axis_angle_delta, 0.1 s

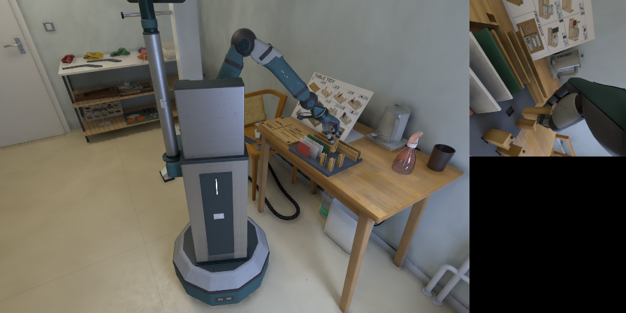R -19 -550 875, -44 -21 -88, 43 -90 0, 4, tips 15 34 124, 16 61 125, 7 44 64. Base. Camera -985 -5 1475, 83 -7 -56, -10 -99 -2

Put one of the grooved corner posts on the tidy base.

position: 0.0 -0.1 2.9; rotation: 0.69 0.36 -0.63 0.2; gripper: 0.0; thumb: 0.1 1.0 -0.3; index: 0.1 -0.8 -0.3; middle: 0.0 0.1 -0.1
base: 0.0 0.0 0.0
